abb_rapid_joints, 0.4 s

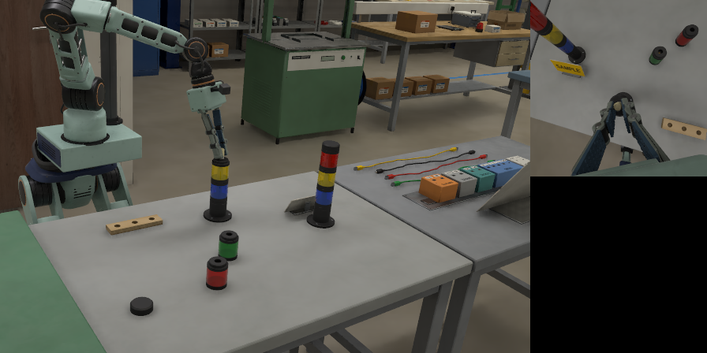R joints 43 39 89 111 -54 57 42, 496 193 207, 30 14 -94, 40 -92 -1, 15. Torso joints 296. Camera 1756 -725 787, -70 61 -39, 63 78 8
MoveAbsJ [43.2,39.0,88.8,111.3,-54.2,57.2,42.0], vmax, fine, tool0;
g_MoveTo 15.2;
Set_torso [295.8];

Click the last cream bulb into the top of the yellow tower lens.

g_MoveTo 33.4;
